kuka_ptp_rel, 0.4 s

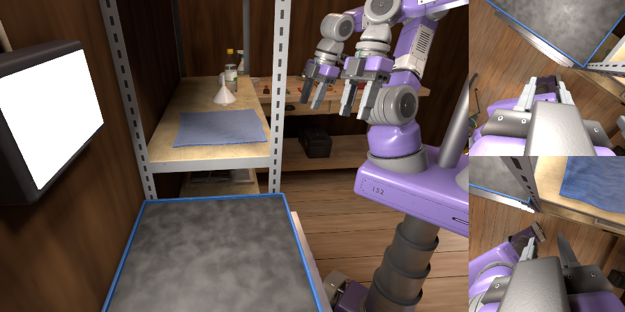R joints 19 -51 -18 142 -33 63 -9, 115 -380 1237, 23 -15 -96, -32 -95 7, 42. L joints -67 31 5 94 -29 71 59, 259 -190 1289, 33 3 -94, -36 -92 -15, 42. Torso joints 367. Camera 896 23 1529, -63 -60 -49, -67 74 -3

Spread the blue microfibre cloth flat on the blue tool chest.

R: PTP_REL {A1 -0.15, A2 0.09, A3 -17.47, A4 -7.22, A5 -4.85, A6 -7.55, A7 -4.24}
L: PTP_REL {A1 -5.74, A2 6.41, A3 4.03, A4 -4.86, A5 -3.48, A6 -6.45, A7 -1.51}
